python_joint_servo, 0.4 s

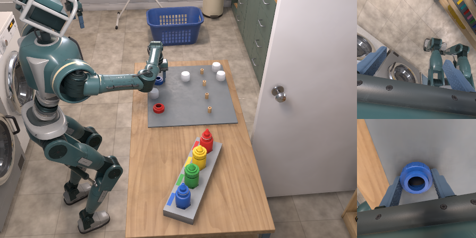R joints 73 10 -79 64 -109 90 -12, 541 -34 824, 0 -2 -100, 91 -41 1, 55. L joints 132 87 -99 126 -68 115 -137, 286 366 1077, 1 0 -100, 0 -100 0, 110. Torso joints 354. Base. Camera -250 -1434 2017, 40 61 -68, 83 -55 0
right.servo_j([1.272, 0.166, -1.385, 1.125, -1.904, 1.574, -0.212])
right.gripper.move(0.055)
left.servo_j([2.308, 1.523, -1.725, 2.196, -1.181, 2.006, -2.383])
left.gripper.move(0.110)
torso.move(0.354)
base.move(0.000, 0.000, 0.000)

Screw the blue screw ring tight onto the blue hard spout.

right.servo_j([1.286, 0.174, -1.379, 1.143, -1.894, 1.590, -0.221])
right.gripper.move(0.045)
